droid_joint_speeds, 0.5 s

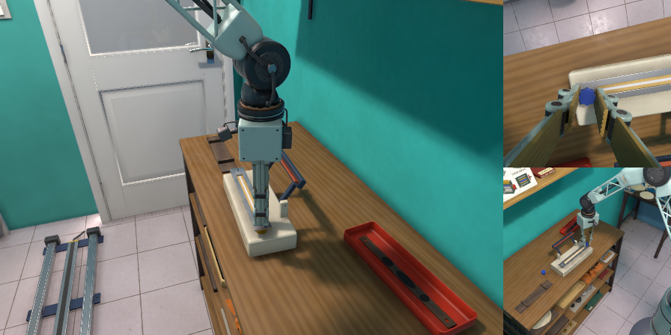R joints -2 30 106 0 44 22, 749 23 109, 0 0 -100, 35 94 0, 26. Torso joints 25. Camera 540 -580 613, 25 82 -52, 95 -31 -2

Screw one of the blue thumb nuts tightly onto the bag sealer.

[0.00, 0.00, 0.00, 0.00, -0.01, 1.53, 1.00, 0.000]
